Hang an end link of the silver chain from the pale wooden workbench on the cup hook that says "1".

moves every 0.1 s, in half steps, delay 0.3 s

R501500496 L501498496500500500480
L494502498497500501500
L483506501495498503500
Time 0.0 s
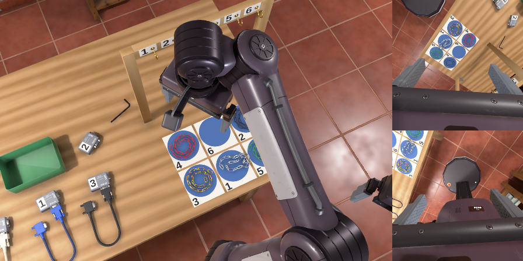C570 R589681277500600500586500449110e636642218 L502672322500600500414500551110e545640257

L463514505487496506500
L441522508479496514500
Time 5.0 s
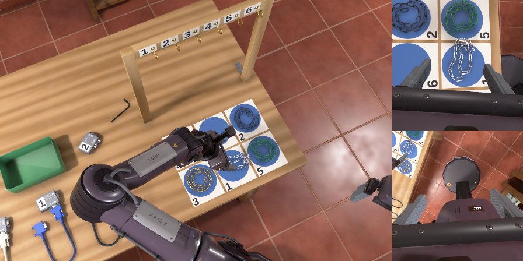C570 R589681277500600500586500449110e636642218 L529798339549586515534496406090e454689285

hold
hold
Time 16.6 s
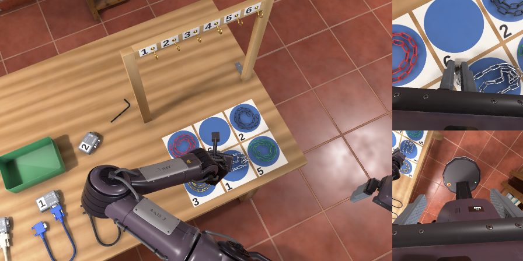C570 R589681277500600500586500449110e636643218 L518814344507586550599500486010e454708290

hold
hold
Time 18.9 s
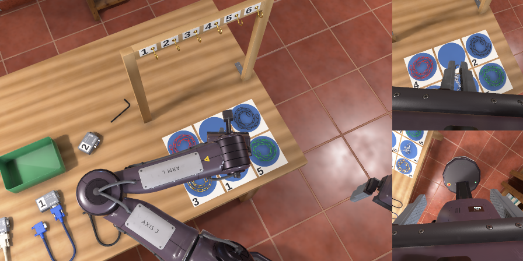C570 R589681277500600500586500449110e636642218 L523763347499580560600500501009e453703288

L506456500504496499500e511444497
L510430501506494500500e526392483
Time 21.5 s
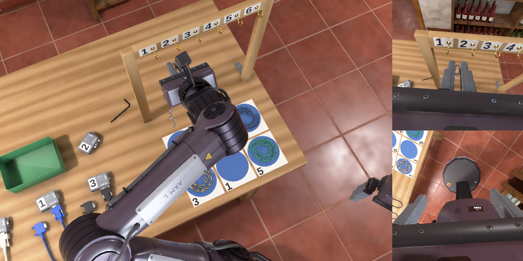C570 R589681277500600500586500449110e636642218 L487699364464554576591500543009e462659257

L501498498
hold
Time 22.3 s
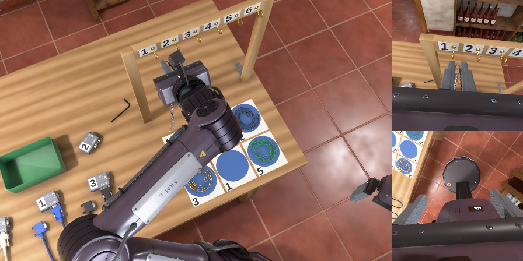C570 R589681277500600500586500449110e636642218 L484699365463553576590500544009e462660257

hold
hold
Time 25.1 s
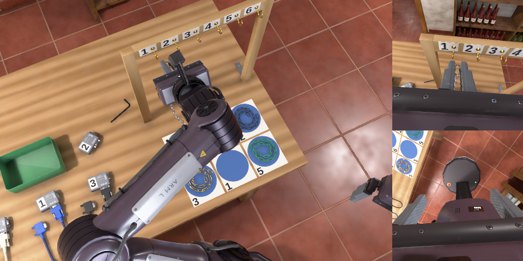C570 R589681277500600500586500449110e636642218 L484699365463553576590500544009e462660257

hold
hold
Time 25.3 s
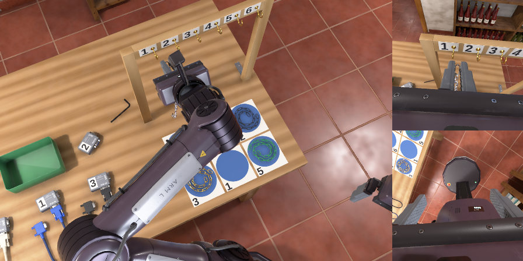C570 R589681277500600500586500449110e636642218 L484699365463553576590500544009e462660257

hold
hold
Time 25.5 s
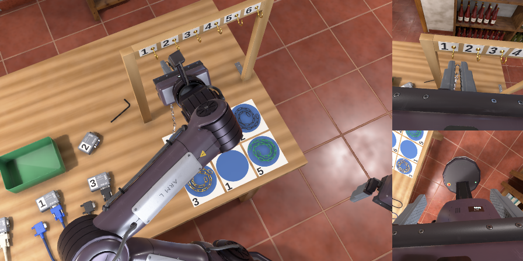C570 R589681277500600500586500449110e636642218 L484699365463553576590500544009e462660257

hold
hold
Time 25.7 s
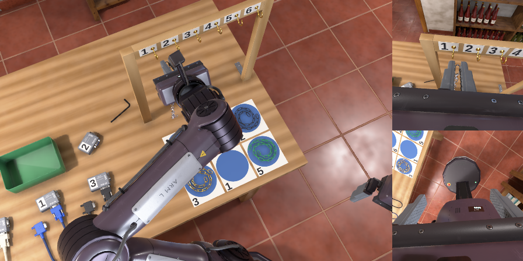C570 R589681277500600500586500449110e636642218 L484699365463553576590500544009e462660257

hold
hold
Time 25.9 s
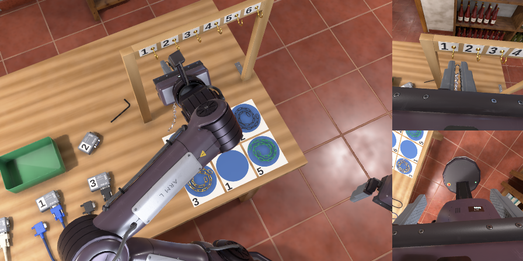C570 R589681277500600500586500449110e636642218 L484699365463553576590500544009e462660257

hold
hold
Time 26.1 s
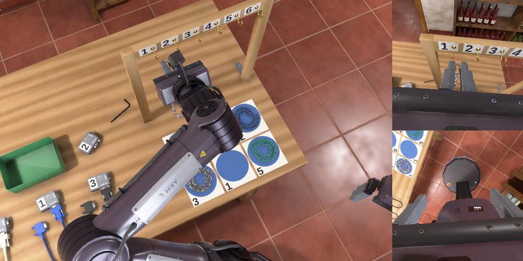C570 R589681277500600500586500449110e636642218 L484699365463553576590500544009e462660257

hold
hold
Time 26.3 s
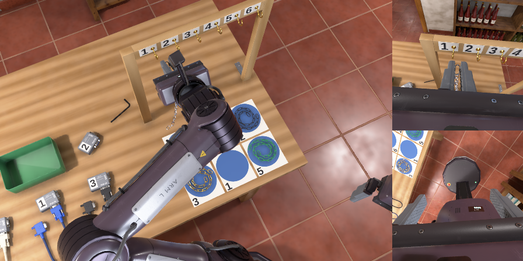C570 R589681277500600500586500449110e636642218 L484699365463553576590500544009e462660257

hold
hold
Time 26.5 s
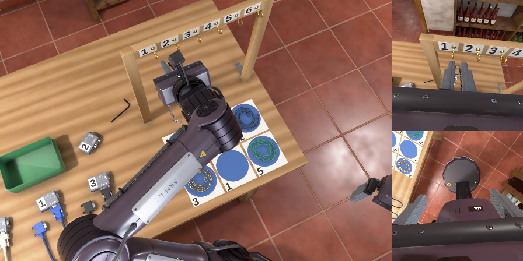C570 R589681277500600500586500449110e636642218 L484699365463553576590500544009e462660257

hold
hold
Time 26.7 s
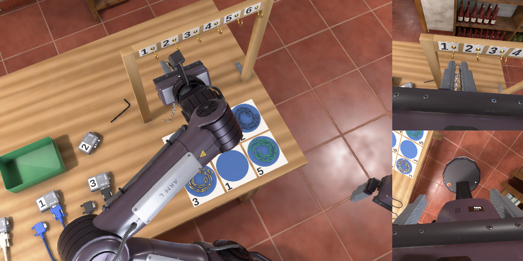C570 R589681277500600500586500449110e636642218 L484699365463553576590500544009e462660257

hold
hold
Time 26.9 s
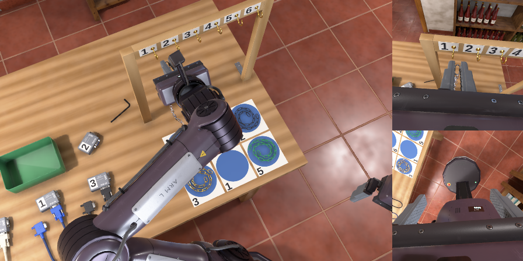C570 R589681277500600500586500449110e636642218 L484699365463553576590500544009e462660257

hold
hold
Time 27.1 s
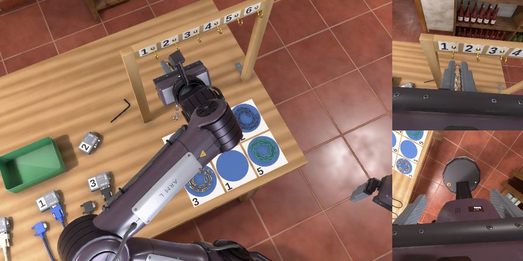C570 R589681277500600500586500449110e636642218 L484699365463553576590500544009e462660257

hold
hold
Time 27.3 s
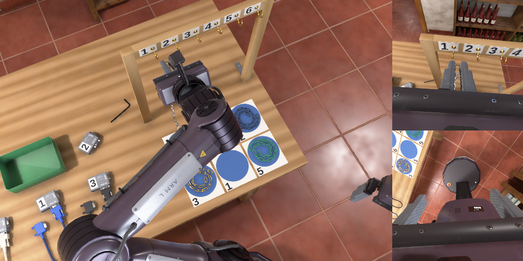C570 R589681277500600500586500449110e636642218 L484699365463553576590500544009e462660257

hold
hold
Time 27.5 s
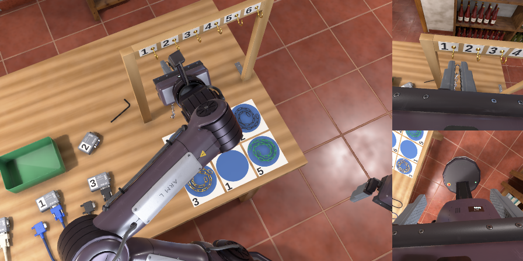C570 R589681277500600500586500449110e636642218 L484699365463553576590500544009e462660257

hold
hold
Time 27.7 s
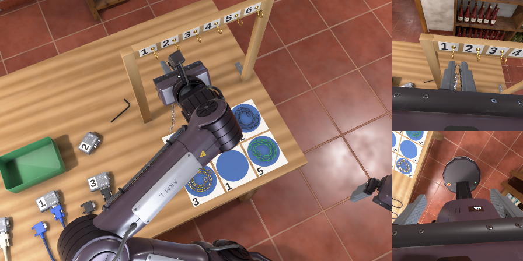C570 R589681277500600500586500449110e636642218 L484699365463553576590500544009e462660257

hold
hold
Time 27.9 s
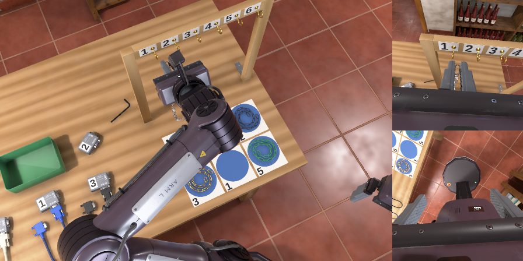C570 R589681277500600500586500449110e636642218 L484699365463553576590500544009e462660257

hold
hold
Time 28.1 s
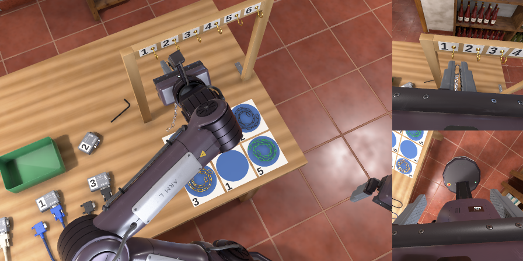C570 R589681277500600500586500449110e636642218 L484699365463553576590500544009e462660257

hold
hold
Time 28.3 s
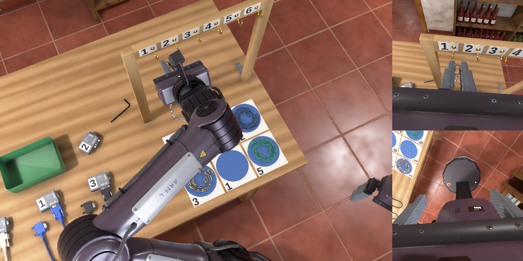C570 R589681277500600500586500449110e636642218 L484699365463553576590500544009e462660257

hold
hold
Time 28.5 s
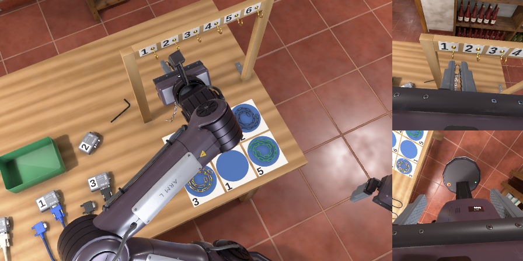C570 R589681277500600500586500449110e636642218 L484699365463553576590500544009e462660257

hold
hold
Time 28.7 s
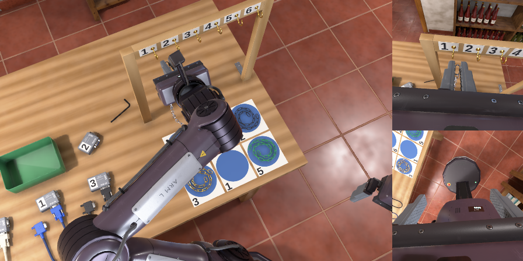C570 R589681277500600500586500449110e636642218 L484699365463553576590500544009e462660257

hold
hold
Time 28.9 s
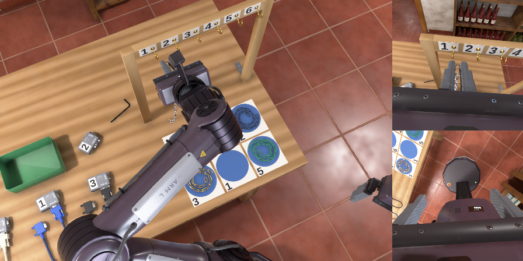C570 R589681277500600500586500449110e636642218 L484699365463553576590500544009e462660257

hold
hold
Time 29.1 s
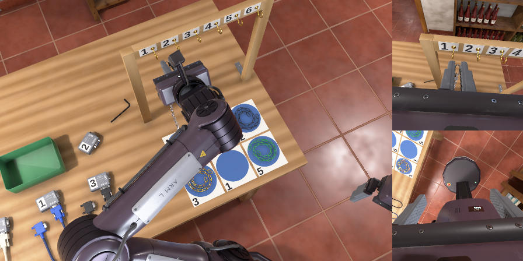C570 R589681277500600500586500449110e636642218 L484699365463553576590500544009e462660257

hold
hold
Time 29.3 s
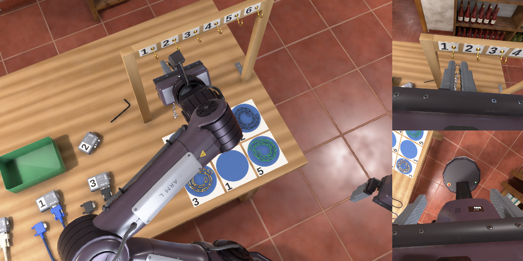C570 R589681277500600500586500449110e636642218 L484699365463553576590500544009e462660257

hold
hold
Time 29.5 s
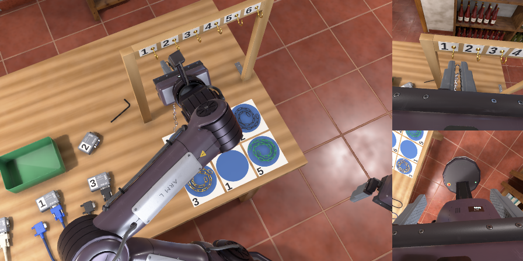C570 R589681277500600500586500449110e636642218 L484699365463553576590500544009e462660257

hold
hold
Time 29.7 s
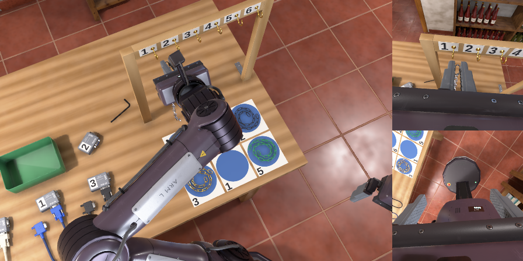C570 R589681277500600500586500449110e636642218 L484699365463553576590500544009e462660257

hold
L499498497
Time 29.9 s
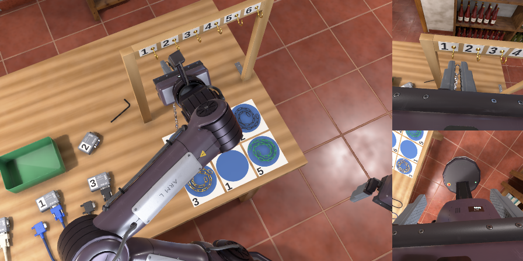C570 R589681277500600500586500449110e636642218 L484699365463553576590500544009e462660257

L496498501
L489498507
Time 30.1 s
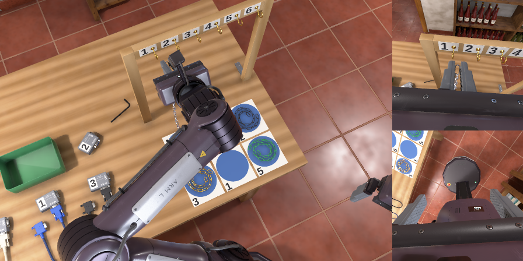C570 R589681277500600500586500449110e636642218 L484699365463553576590500544009e462660257

L484498510
L484500511
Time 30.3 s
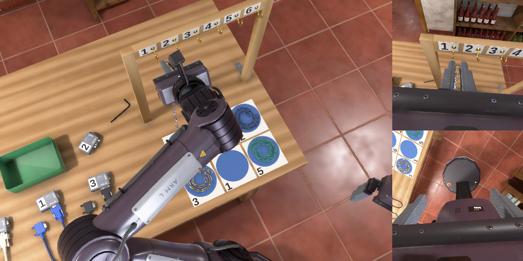C570 R589681277500600500586500449110e636642218 L484699365463553576590500544009e462660257

L484500511
L487498513
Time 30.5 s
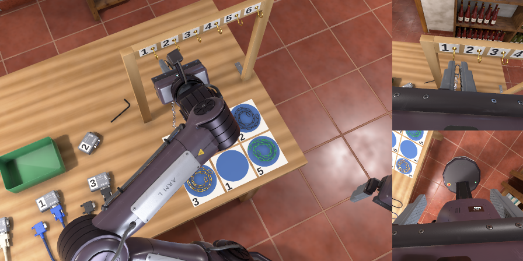C570 R589681277500600500586500449110e636642218 L482699366463553576590500544009e461660257

L490498511
L492502510
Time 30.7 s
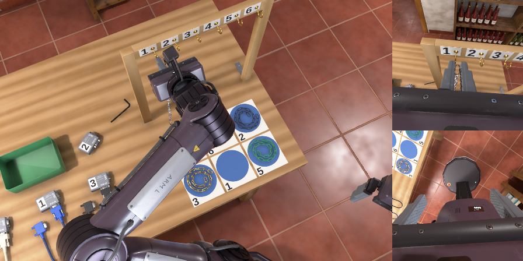C570 R589681277500600500586500449110e636642218 L480700368463553576590500544009e461661257

L495504509
L496504505
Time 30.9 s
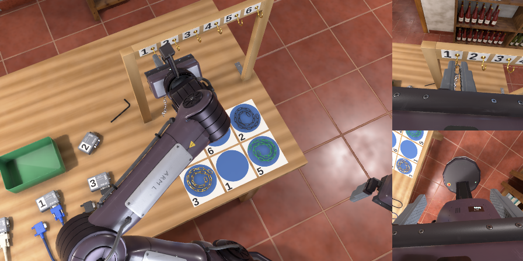C570 R589681277500600500586500449110e636642218 L479700370463553576590500544009e460662258

L497504501
L500504500
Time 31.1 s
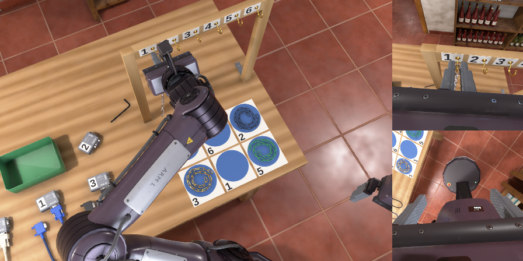C570 R589681277500600500586500449110e636642218 L478700371463553576590500544009e460662259

L500506500
L498508499
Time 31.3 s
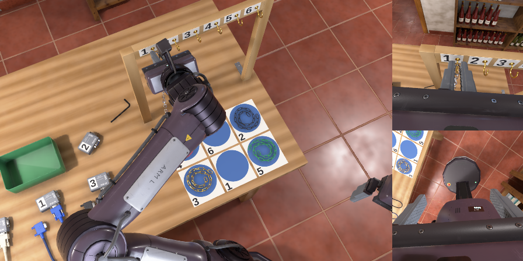C570 R589681277500600500586500449110e636642218 L477701372463553576590500544009e460662260

L499508497
L501506496502500501500
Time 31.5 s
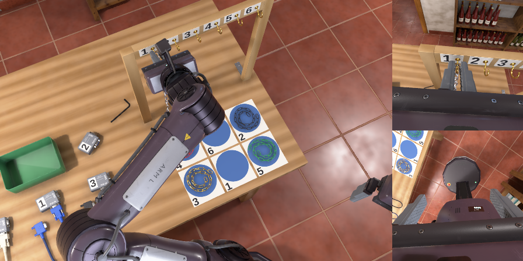C570 R589681277500600500586500449110e636642218 L477702373463553576590500544009e460662260

L501506496504500501500
L501506498509500505500
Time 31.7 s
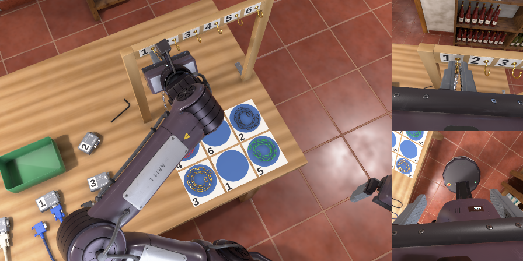C570 R589681277500600500586500449110e636642218 L477703373463553576590500544009e460663261

L501506498513500506500
L501504496516500508500
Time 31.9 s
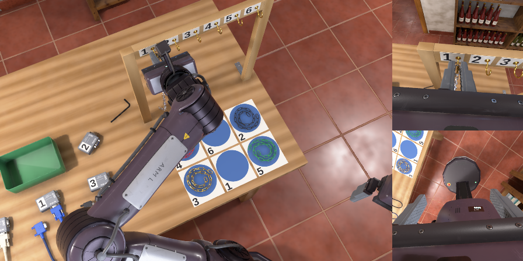C570 R589681277500600500586500449110e636642218 L477704373462553576590500544009e460663261

L501502496518500508500
L501502496520500509500
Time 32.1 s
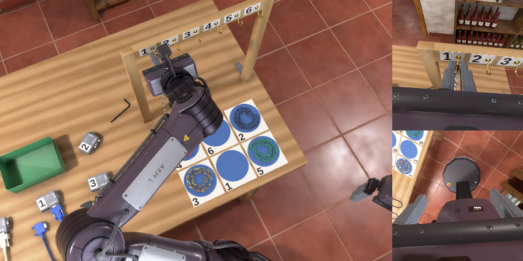C570 R589681277500600500586500449110e636642218 L477705373462550578590500544009e459664260

L501502496520500509500
L501504496518500510500
